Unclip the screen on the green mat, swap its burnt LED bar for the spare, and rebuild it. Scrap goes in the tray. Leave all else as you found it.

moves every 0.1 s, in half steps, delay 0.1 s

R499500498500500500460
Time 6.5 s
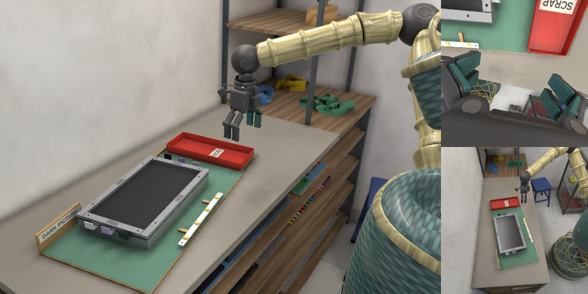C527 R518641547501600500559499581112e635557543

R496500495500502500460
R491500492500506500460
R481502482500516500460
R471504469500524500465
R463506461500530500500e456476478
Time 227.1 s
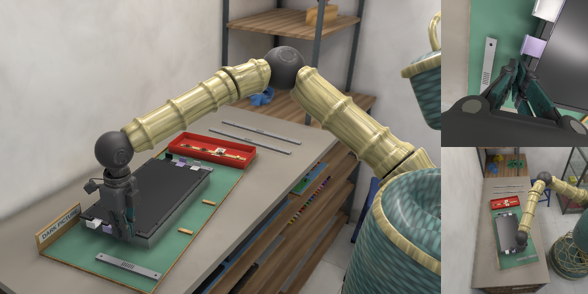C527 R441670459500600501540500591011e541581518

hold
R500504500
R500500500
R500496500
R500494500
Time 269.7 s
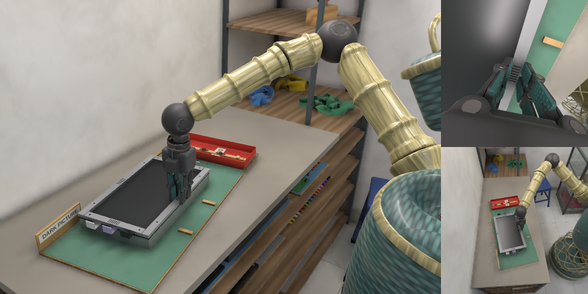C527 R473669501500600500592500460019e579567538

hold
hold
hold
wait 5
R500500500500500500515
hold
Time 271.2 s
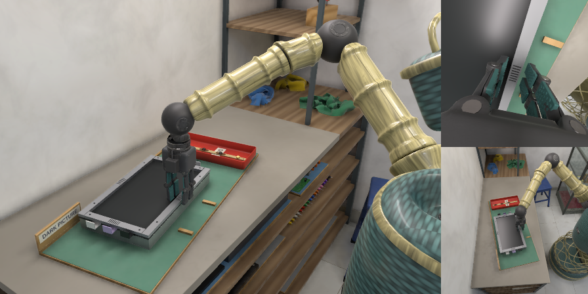C527 R473668501500600500592500461034e579567538

R509460496
R518446491e528478497
R535440483e542476499
R548442481e550472497
R549446478e548472497
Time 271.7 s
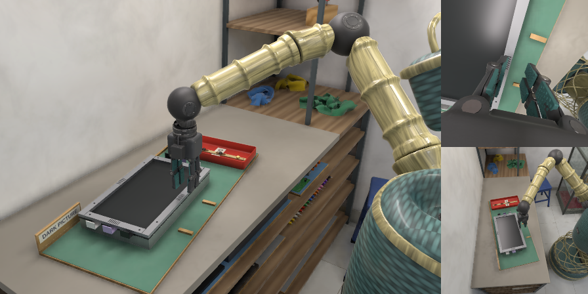C527 R479656498500600500592500460034e585562537

R538454481e539478498
R526472488
R515486494
hold
hold
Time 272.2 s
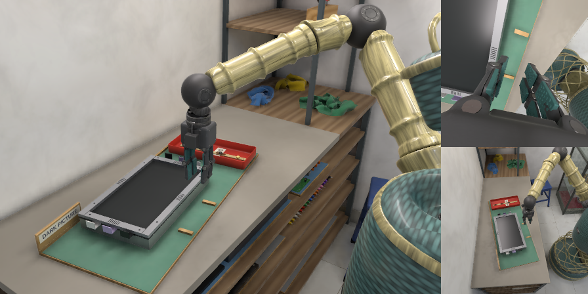C527 R487647495499600500592501461034e595557537

hold
R500500500
hold
hold
hold
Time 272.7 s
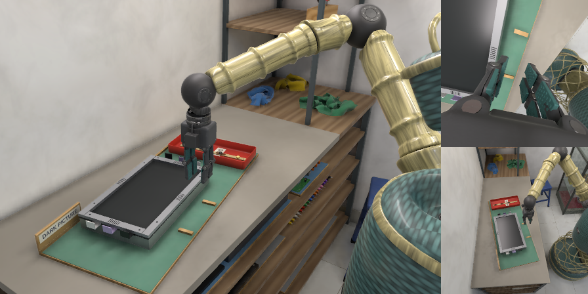C527 R487647495500600500592500460034e595557537

hold
hold
hold
hold
hold
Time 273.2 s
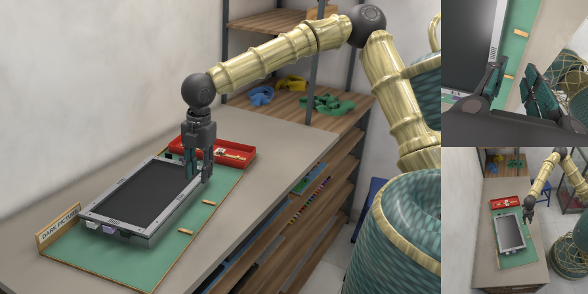C527 R487647495500600500592500460034e595557537

done
